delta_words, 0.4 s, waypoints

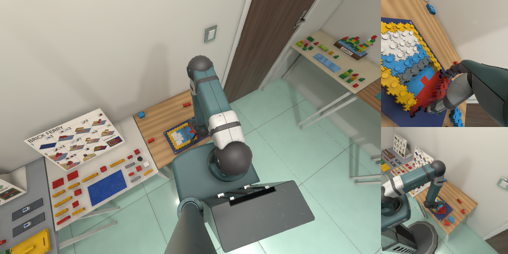R 34 937 427, 20 97 12, -56 1 83, 83, tips 18 -3 124, 22 96 126, 4 94 125. Base. Camera 994, 0 91 42, 100 0 0

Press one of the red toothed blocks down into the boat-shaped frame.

R right 6 down 1 near 1 tipaway 0 close 15t499513501i500498500m501490500 B500500500
